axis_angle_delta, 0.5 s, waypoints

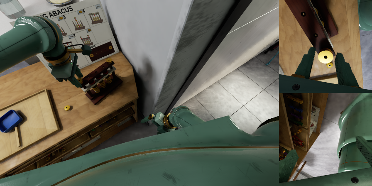R 238 -107 676, 9 56 -82, -63 -61 -48, 110. L 459 159 917, 0 0 -100, -99 15 0, 38. Camera 138 -16 1323, 44 -11 -89, -25 -97 0

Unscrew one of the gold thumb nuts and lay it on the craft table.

right position: 0.0 0.0 0.0
left position: 0.0 0.1 -0.1; rotation: -0.02 0.01 -1.00 13.4
